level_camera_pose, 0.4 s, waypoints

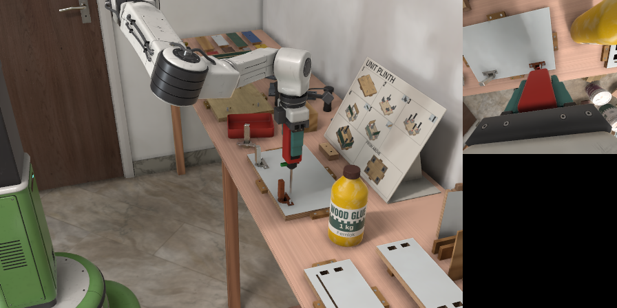R 139 686 1196, 1 100 1, 28 0 -96, 46. Camera 864, -1 51 86, 100 3 0
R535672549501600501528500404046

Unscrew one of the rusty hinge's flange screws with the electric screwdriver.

R531672557501600501528500404037
